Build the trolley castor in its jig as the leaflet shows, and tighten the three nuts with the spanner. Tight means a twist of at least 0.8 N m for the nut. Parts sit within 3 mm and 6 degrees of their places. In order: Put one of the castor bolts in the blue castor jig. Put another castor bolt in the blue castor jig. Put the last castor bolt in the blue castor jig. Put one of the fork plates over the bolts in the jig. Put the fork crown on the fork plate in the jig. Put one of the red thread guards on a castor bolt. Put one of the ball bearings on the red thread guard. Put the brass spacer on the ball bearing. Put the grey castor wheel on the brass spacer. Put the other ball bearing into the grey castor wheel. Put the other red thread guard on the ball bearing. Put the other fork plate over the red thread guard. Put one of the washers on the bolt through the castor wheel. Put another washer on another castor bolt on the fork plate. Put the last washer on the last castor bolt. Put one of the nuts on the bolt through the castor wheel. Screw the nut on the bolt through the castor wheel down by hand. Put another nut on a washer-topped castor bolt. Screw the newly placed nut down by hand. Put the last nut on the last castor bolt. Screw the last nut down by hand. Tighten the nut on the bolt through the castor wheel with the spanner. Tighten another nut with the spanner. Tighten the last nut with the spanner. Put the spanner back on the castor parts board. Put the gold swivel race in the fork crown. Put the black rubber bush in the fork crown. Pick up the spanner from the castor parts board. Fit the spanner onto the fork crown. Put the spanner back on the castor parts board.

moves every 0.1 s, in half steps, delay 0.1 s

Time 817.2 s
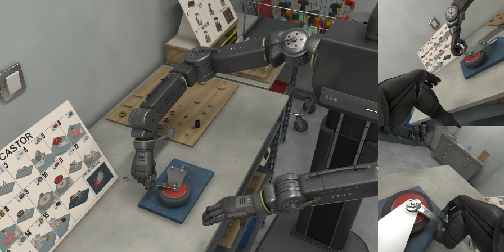C537 R471720465516598508477511403002t515528590i516549592m505538552r492536547l482535543e510660545 L522705418471596504595529488080t513510603i518411604m503410605r489410602l476412586e628649414

R509498519500524500500t502505498
R507498517501524501500
R508498515501516501500
Ri501491496
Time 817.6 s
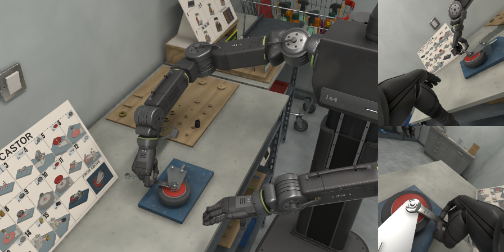C537 R472720468517598505464511408002t516530590i516551593m505538552r492536547l482535543e510658549 L522705418471596504595529488080t513510603i518411604m503410605r489410602l476412586e628649414

R504498507500502500500t501502499i501491496
Rt498500500i501492497m500500501r500500501
Rm500499502l501499501
Rm500499503r500499502
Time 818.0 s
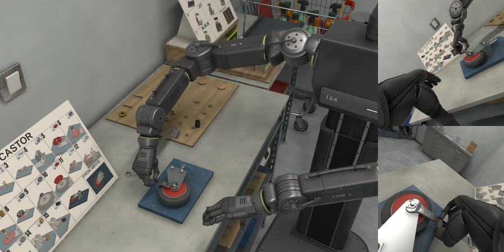C537 R472720468517598505462511408000t516532589i515550593m505538553r492536548l482535543e510658550 L522705418471596504595529488080t513510603i518411604m503410605r489410602l476412586e628649414

Rl500499501
Rl500500501
hold
R505498506500502500500
R506498510500508500500
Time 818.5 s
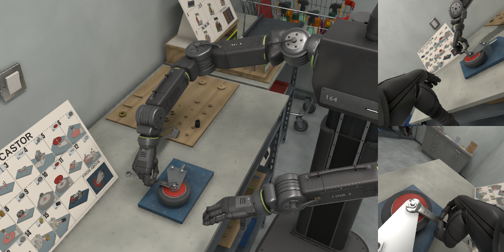C537 R472720468517598505462511408000t515532589i515549593m505537555r492535549l482534545e510658550 L522705418471596504595529488080t513510603i518411604m503410605r489410602l476412586e628649414

R509498513500516500500
R510500518501522501500m500500499
R513500518501524501500t500499502i500498498m500499506r500499506l500498505
R504496502500500500500i500497498
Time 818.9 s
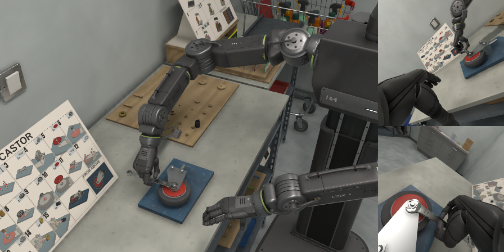C537 R472720469518598503454511412000t515532589i515550593m505537555r492535549l482534545e510657553 L522705418471596504595529488080t513510603i518411604m503410605r489410602l476412586e628649414

Rt500500501i501495497m500500505
Ri501492496m500501503
Ri501492496m500501501
Ri501492496
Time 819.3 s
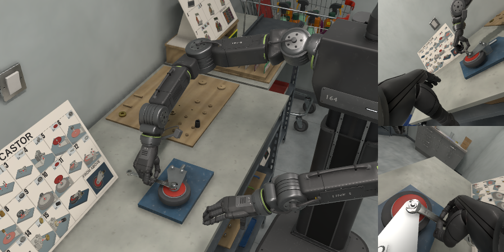C537 R472719469518598503454511412001t515531590i515552593m505536562r492534555l482532550e510657552 L522705418471596504595529488080t513510603i518411604m503410605r489410602l476412586e628649414

Ri502491496
R505498506499504501500i502490495
R506496510499512501500
R509496516500520500500i502489494
